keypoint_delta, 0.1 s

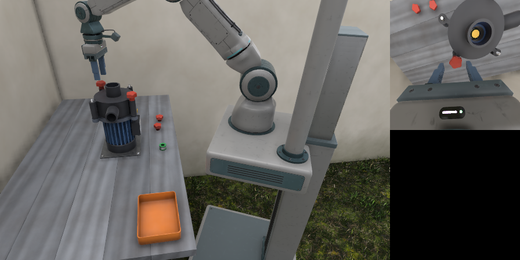R -366 343 964, 1 100 -1, -5 -1 -100, 54. Base. Camera 1401, 1 52 85, 100 -2 0

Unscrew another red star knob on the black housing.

R499526499501499500496499500 B500500500
